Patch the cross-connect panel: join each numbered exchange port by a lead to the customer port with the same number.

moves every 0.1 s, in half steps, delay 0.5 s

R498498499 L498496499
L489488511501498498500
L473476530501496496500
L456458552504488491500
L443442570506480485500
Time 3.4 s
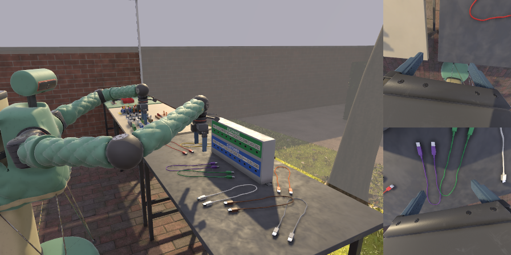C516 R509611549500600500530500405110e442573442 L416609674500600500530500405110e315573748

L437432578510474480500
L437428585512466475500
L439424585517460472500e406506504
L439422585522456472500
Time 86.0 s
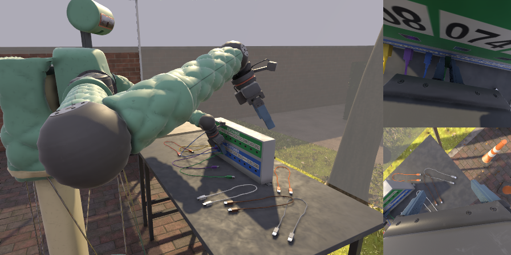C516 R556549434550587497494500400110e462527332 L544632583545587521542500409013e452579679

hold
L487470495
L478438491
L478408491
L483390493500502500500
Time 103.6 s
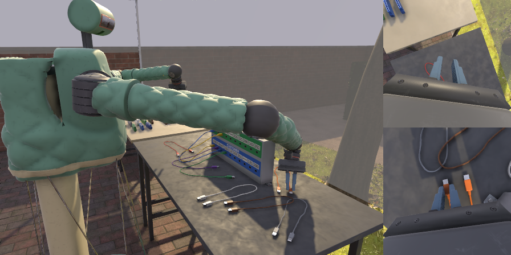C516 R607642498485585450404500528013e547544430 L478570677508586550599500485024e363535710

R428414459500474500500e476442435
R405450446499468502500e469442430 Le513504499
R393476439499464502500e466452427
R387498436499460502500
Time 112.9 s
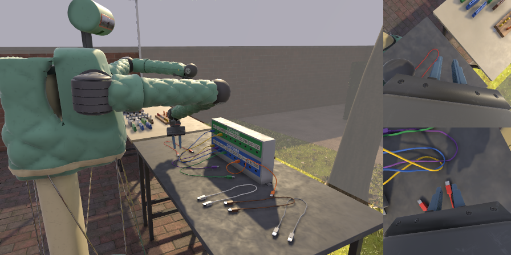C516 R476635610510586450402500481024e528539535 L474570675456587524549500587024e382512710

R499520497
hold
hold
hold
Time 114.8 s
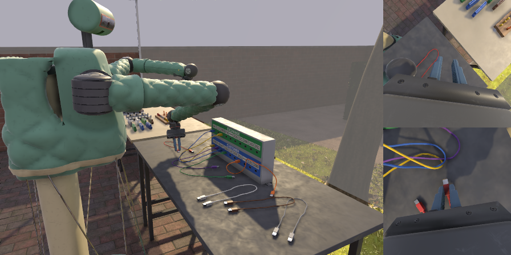C516 R477637610513585449403500475013e527541536 L474570675456586524549500587024e382512710

R591454426500450500500
R594458425498450499500
R593460427498450499500 L496496499
R594460425500450500500
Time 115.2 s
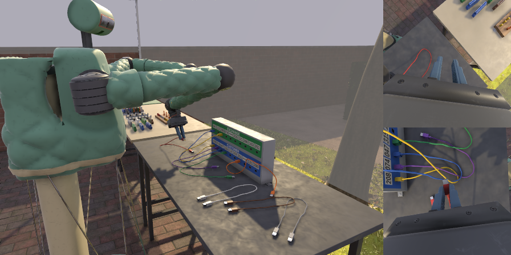C516 R489615601532586460422500437013e534518524 L474570675456587524549500587024e383512709

R592468424500448500500e522448373
R593478427500446500500
R585498437500442500500
R576522448500442500500
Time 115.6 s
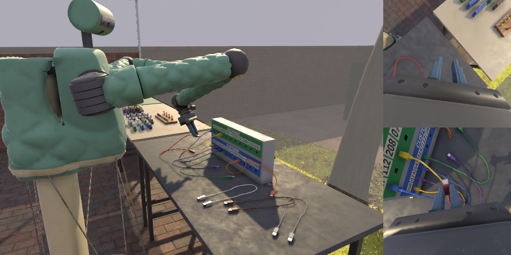C516 R507608587544586472447500415013e540507508 L474570675456586524549500587024e382512709

R557560469501442498500
R536590490500444500500
R525606503500450500500e515564484
R520598510502460501500e512560503
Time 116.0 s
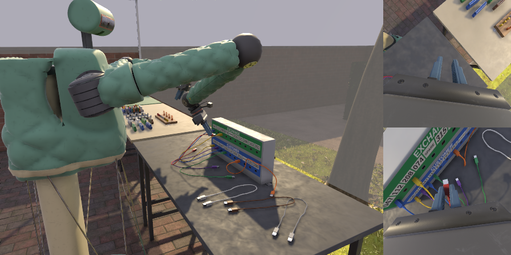C516 R527602572551586491483500401013e545495480 L474570675456587524549500587024e382513710

R521578512500472500500e510552508
R522548511500486500500e506538511
R513522505
R504504501
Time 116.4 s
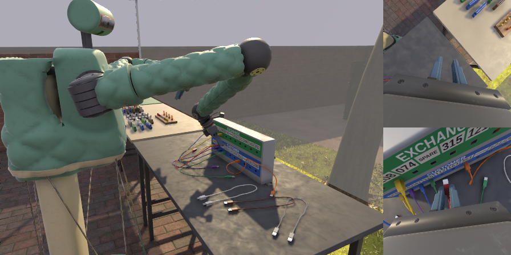C516 R538617567550586512525499403013e548500461 L474570675456587524549500587024e382513710

hold
hold
R508498501500498500500
R517498505
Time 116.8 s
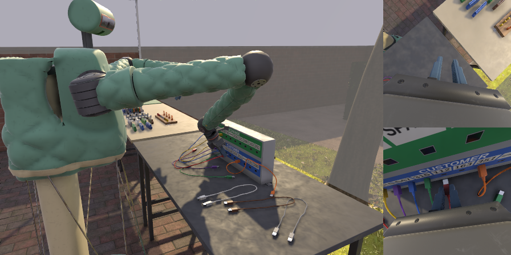C516 R543632570547586521542500409013e550510461 L474570675456586524549500587024e382513710

R519498507
R515496506502500501500
R515496506
R517498505
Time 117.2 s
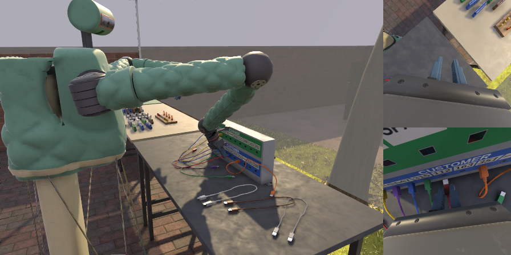C516 R543632570547586521542500409013e550510462 L474570675456587524549500587024e382512710

R519498507
R520498508
R516498504
hold
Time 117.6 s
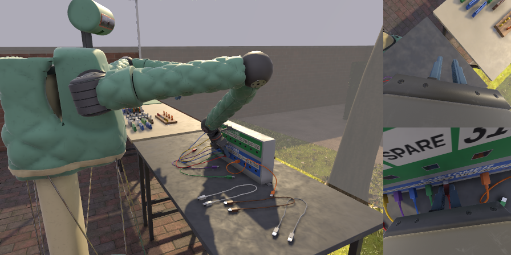C516 R547632572546586522543500409013e550510462 L474570675456587524549500587024e382512710

R516498504
hold
hold
R512498503
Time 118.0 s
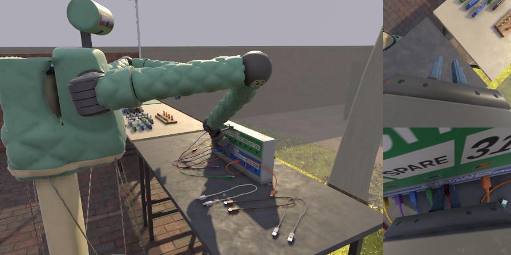C516 R548632573545587521542500409013e550510462 L474570675456587524549500587024e382512710

R506498500
R503498499
R499498497
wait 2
R499496497501500498511
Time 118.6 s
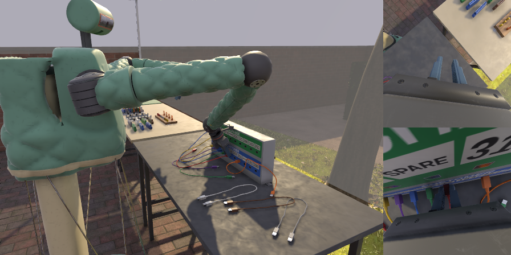C516 R548632573545587521542500409013e550510462 L474570675456587524549500587024e382512710

hold
hold
hold
R497498497
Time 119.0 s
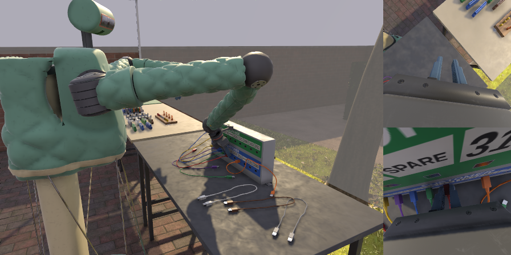C516 R548632573546586522542500409013e550511462 L475570675456586524549500587024e382512710

hold
hold
hold
R487472484500504500500e497482501 L504510484500510500500
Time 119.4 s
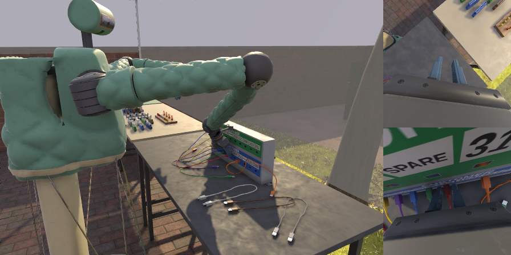C516 R549632573547586522542500409024e550511462 L474570675456587524549500587024e382512710

R477448465500510500500 L512524470500522500500
R484436431500524500500 L523542453503536499500
R496440400500540500500 L530556439501548498500
R506442376500552500500e489470418 L537566428500556500500
R510446371499556502500e485472417 L538570425500558500500
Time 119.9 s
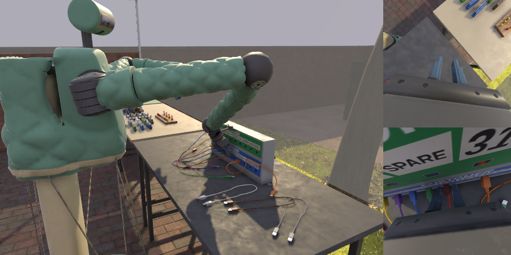C516 R548632573547586522542500409024e550511462 L474570675456587524549500587024e382512710

R511448369499558502500e482476414 L538574425500560500500
R508448370500556500500e478478414 L538572425500560500500
R506446365498558499500e473478405 L539574423500562500500e599506479
R507448367498558499500e469484404 L539572423501560498500e597510478
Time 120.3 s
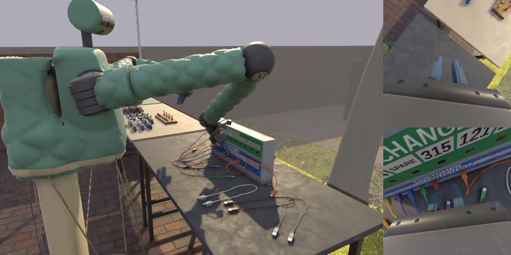C516 R546621559550586513526500403024e548503451 L479579666464586535569500572024e391511709

R508446366500560500500e463486397 L541574424499560497500e595516473
R506446365500560500500e457486395 L538574425498562499500
R506448365499558502500e451490395 L535572432500562500500
R504448368499556502500e448496398 L529572443501560498500e550546481
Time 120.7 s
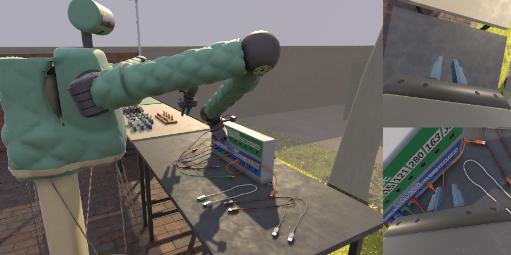C516 R548610532551586493485501401024e544496430 L488595650482586548593500536024e409512706

R504446368498558499500e442502396 L522572461499556497500e522564498
R503446372498558499500e438504400 L509570482498550499500e500556504
R502444370499560502500e432510400 L503566497500536500500
R501446371499558502500e430516406 L500552500501518498500
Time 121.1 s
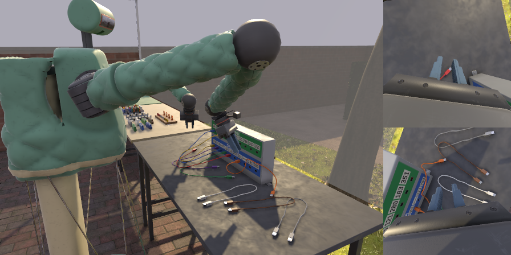C516 R549599504543586473446501416024e535492407 L497612634504586551600500491024e428514701

R504448370498558499500e428524409 L500528500
R505448371498558499500e427526418 L498510499498502499500
R504450381500554500500e433526431
R502452391500550500500
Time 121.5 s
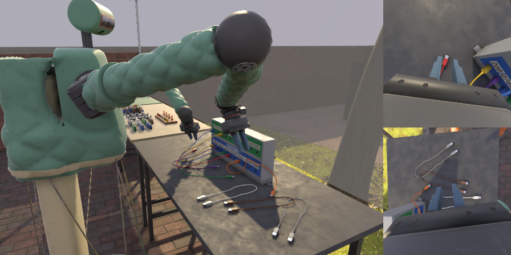C516 R551589476528586458416501445024e521492383 L502628625525586545588500452024e433524700

R499464420498538499500
R500474446497526501500 L499498504
R501484477497512501500
R500492494
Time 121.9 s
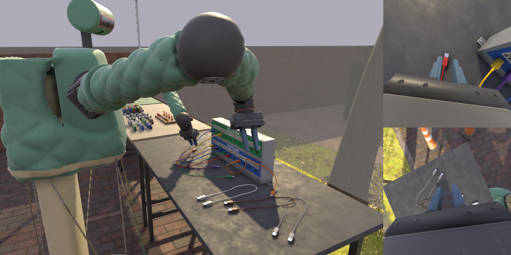C516 R551578449508587451401500484024e504497362 L502635625529586543583500444024e433528700

hold
hold
hold
hold
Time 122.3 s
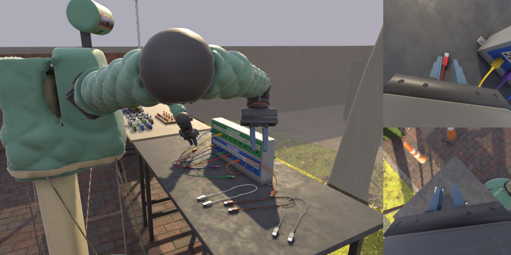C516 R551571431494587451401500512024e492503350 L502635625529586543583500444024e433528700

R495496502 L497498503
R494496504 L496500505
hold
hold
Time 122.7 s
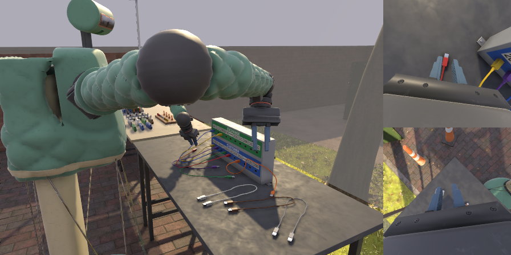C516 R552570430493587450401500514024e491503350 L502635626529586542583500444024e433528700

hold
Re510494508 L497518501e503530499
L497538501e498554499
L497546503502500501500e506552496
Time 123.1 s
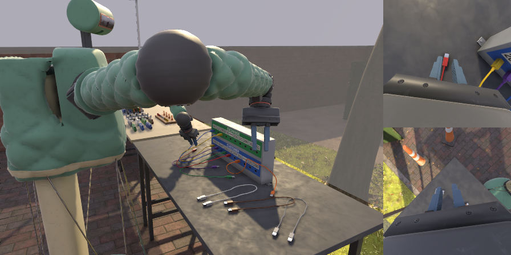C516 R551570430493587450401500514024e491503350 L502635626529586543583500444024e433528700

L499536504e513528494
L499520502
L498504499
hold
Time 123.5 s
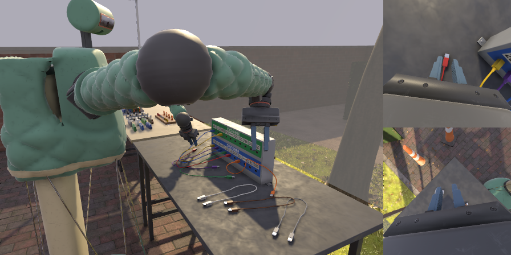C516 R551570430493587450401500514024e491503350 L502636626529586543583500444024e432530700

hold
L497498501498500499476
hold
hold
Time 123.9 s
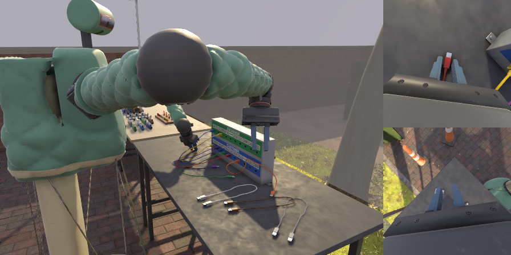C516 R552570431493587450401500514024e491503350 L502644626528586543583500444024e433537700

hold
hold
hold
L499466497500502500500
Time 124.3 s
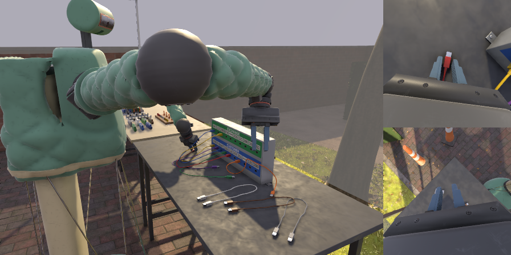C516 R551570430493587450401500514024e491503350 L502644626529586543583500444024e433537700

L501432496500506500500
L508400490500512500500
L512380485500518500500e485434505
L516368481500522500500
L519366479500524500500
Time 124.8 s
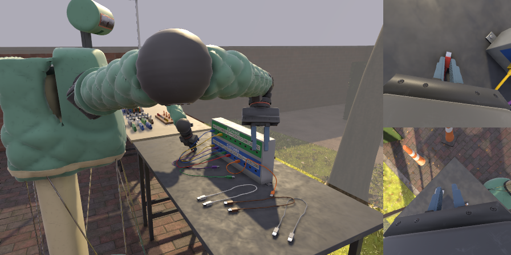C516 R551570431493587450401500514024e491503350 L502644626529586543583500444013e433537700

L524368473500528500500e488436497
L532378463500530500500e503438493
L549428442500534500500e546456477
L564480424500536500500e580478465
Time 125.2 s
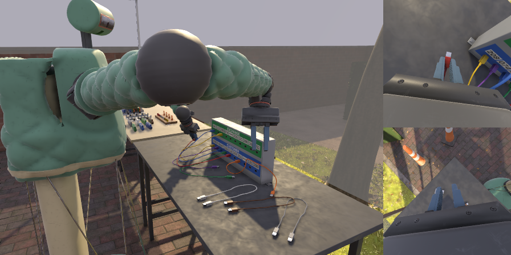C516 R551570431493587450401500514024e491503350 L504622623533586540577500436013e428527702

L571530423498530499500e599506457
L564560435498524499500e591526460
L551562462498516499500e568532469
L538546485499508497500
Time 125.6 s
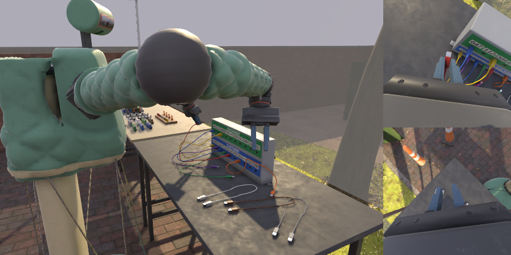C516 R551570431493587450401500514024e491503350 L510596616540586532562500421013e425513702

L520524499499504497500
L502508501
hold
hold
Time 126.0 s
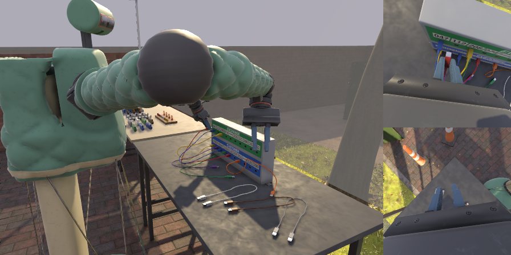C516 R552571431493587450401500514024e492503350 L526605601546586522544500410013e445513693

hold
hold
L499498504
L499498504
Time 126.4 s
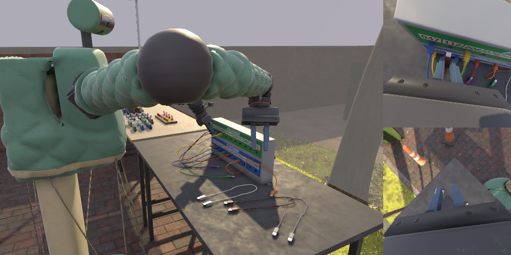C516 R551570431493587450401500514024e491503350 L529608600547586521542500409013e447515692

hold
L497498501
hold
hold
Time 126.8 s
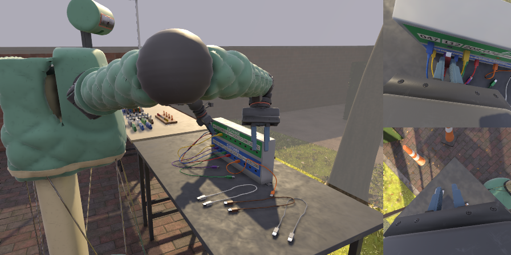C516 R552570430493587450401500514024e491503350 L529609600547586521542500409013e447515692

L507498505499500502500
L516496508
L518496509499500502500
L516496508
L513498510
L515498510
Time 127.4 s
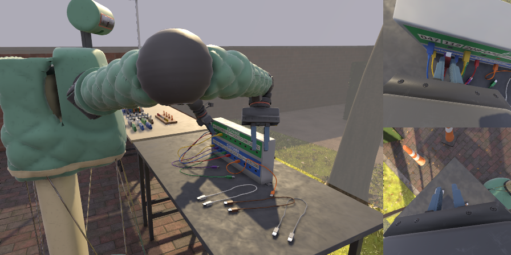C516 R551570431493587450401500514024e491503350 L529609600547586521542500409013e447515692

L517498511
L521498512
L521500512
hold
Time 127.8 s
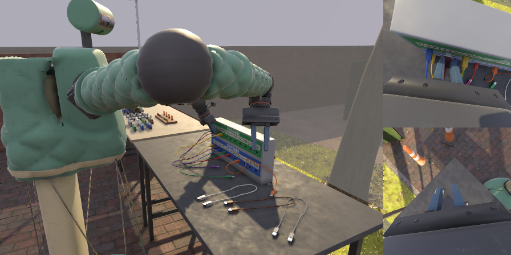C516 R551570431493587450401500514024e491503350 L533608602545587521542500409013e448515692

hold
L504500506
L497498503
hold
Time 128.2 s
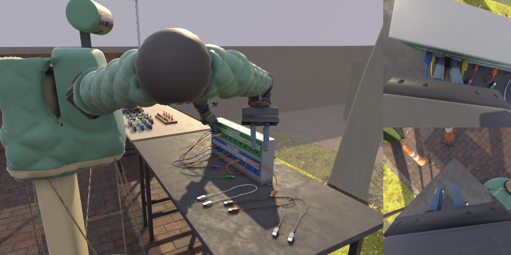C516 R551570430493587450401500514024e492503350 L535608602544588520542500409013e448515691

L497498501
L497498501
hold
hold
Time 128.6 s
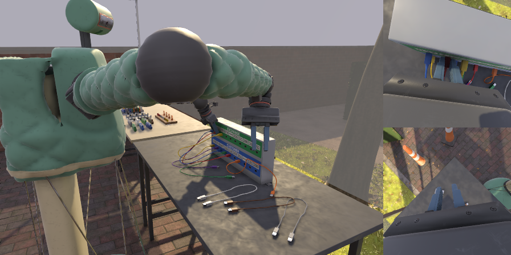C516 R552570431493587450401500514024e492503350 L535608603545587521542500409013e448515692

hold
hold
L496498500
hold
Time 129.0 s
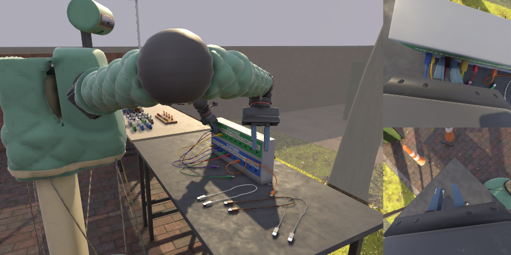C516 R552570431493587450401500514024e492503350 L535608603545587521542500409013e448515692

hold
L496498500500500500511
hold
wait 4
L486476492500500500496e503484497
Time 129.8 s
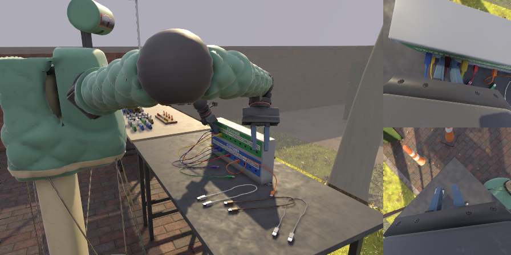C516 R551570431493587450401500514024e491503350 L535608603546586521542500409014e448515692

L476454480500504500500e506474491
L476448447500512500500e522472483
L480456419500518500500e544478470
L486486398500524500500e567494455
L492514389500528500500e578510449
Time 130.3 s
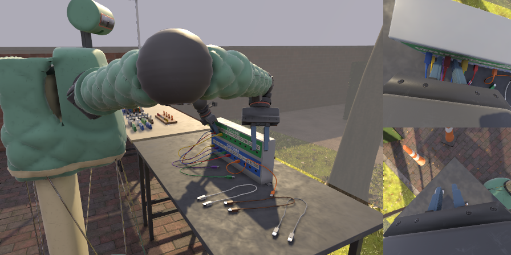C516 R551570431493587450401500514024e491503350 L535608602546586521542500409024e448515692

L492538389500532500500e583522442
L492552400498532499500
L492572422499532497500
L490592442499532497500
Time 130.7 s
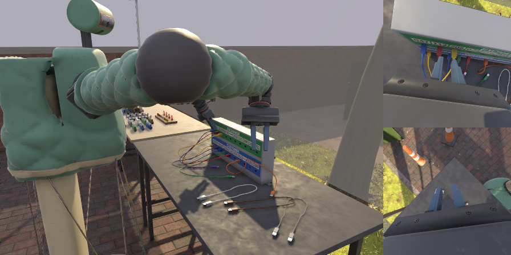C516 R551570430493587450401500514024e491503350 L530599592547586518535500406020e451509689

L494598472498526499500e527562481
L497592492498520499500e511558494
Re510494508 L496574500500514500500e506550496
Re510488508 L497552501500508500500e507538494
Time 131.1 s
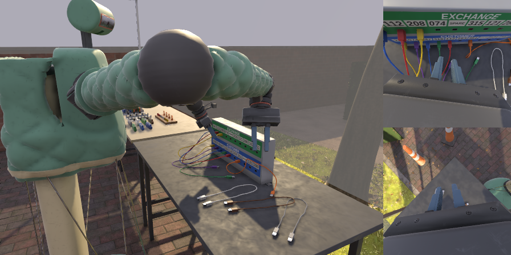C516 R552570430493587450401500514024e492503350 L529606569550586507514500401020e467512678

L497526501
L496510500
hold
hold
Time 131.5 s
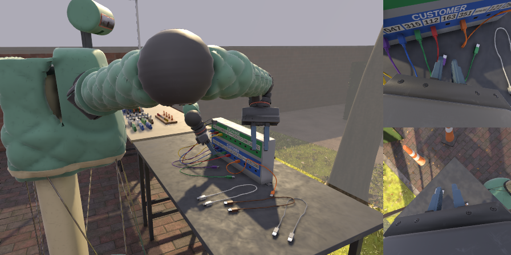C516 R551570431493587450401500514024e492503350 L529627561551586497494500400020e473525673

hold
hold
L499520502
L501544503
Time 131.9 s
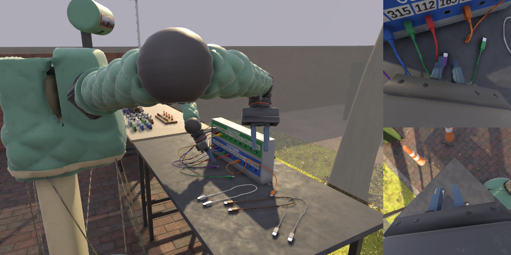C516 R551570430493587450401500514024e491503350 L528634561551586495490500400020e473531673

L500550506501500498500
L499540508
L498522506
L497506503
hold
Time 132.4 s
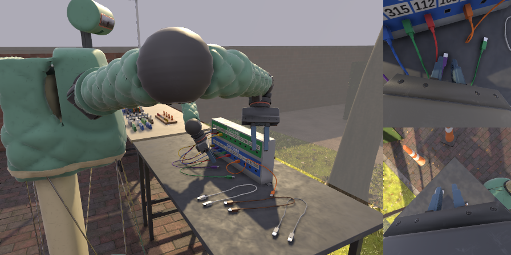C516 R551570431493587450401500514024e492502350 L529637561551586495490500400020e474532673

hold
L497498501498500499480
hold
L497498501500500500500
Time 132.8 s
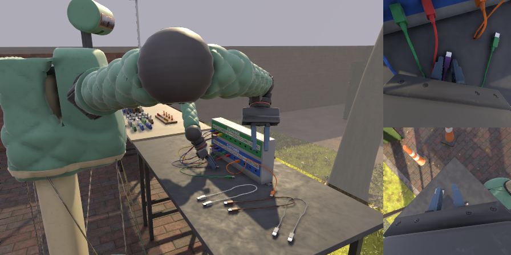C516 R551570431493587450401500514024e491502350 L529645562551586495490500400020e474538673

hold
hold
hold
L499472502500498500500
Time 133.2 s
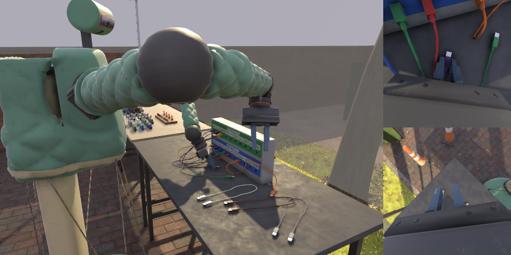C516 R551570430493587450401500514024e491502350 L529645562552586495490500400013e473539673

L500442504500494500500e501462503
L501410509500484500500e501442503
Re510494508 L499392513500476500500e499436502
L502382516500472500500e498432499
Re512500509 L503382519500470500500
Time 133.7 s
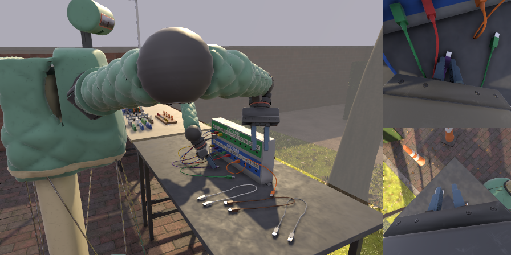C516 R551570431493587450401500514024e491502350 L529645562551586495490500400013e473539673

L507382526500464500500
L510398536500460500500
L520446553500462500500
L528506567500468500500
